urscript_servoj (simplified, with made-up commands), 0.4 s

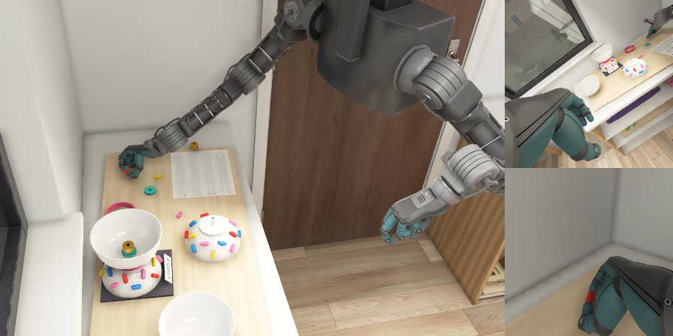R joints 11 32 -24 81 -14 -64 128, 592 -429 30, 57 5 -82, 9 -100 0, 11, tips 17 28 106, 18 65 107, 6 44 68, -10 42 61. L joints -36 39 56 139 79 -87 -18, 309 425 313, 0 0 -100, -91 42 0, 40, tips 15 -19 125, 23 -74 125, 6 -74 125, -10 -40 66. Torso joints 458. Base. Camera 1119 884 1183, -49 -60 -63, -80 60 4
right: servoj([0.1991, 0.5543, -0.4125, 1.4175, -0.2530, -1.1134, 2.2307])
right: rq_move(225)
right: set_thumb([0.017, 0.028, 0.106])
right: set_index([0.018, 0.065, 0.107])
right: set_middle([0.006, 0.044, 0.068])
right: set_ring([-0.010, 0.042, 0.061])
left: servoj([-0.6239, 0.6824, 0.9736, 2.4204, 1.3744, -1.5251, -0.3109])
left: rq_move(148)
left: set_thumb([0.015, -0.019, 0.125])
left: set_index([0.023, -0.074, 0.125])
left: set_middle([0.006, -0.074, 0.125])
left: set_ring([-0.010, -0.040, 0.066])
set_torso([0.458])
set_base([0.000, 0.000, 0.0000])

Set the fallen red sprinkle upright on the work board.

right: servoj([0.2010, 0.5512, -0.4137, 1.4078, -0.2553, -1.1087, 2.2309])
right: rq_move(231)
right: set_thumb([0.017, 0.028, 0.105])
right: set_index([0.018, 0.063, 0.107])
right: set_ring([-0.010, 0.041, 0.060])
left: rq_move(149)
left: set_thumb([0.015, -0.019, 0.124])
left: set_middle([0.006, -0.075, 0.125])
set_base([0.000, 0.000, -0.0003])
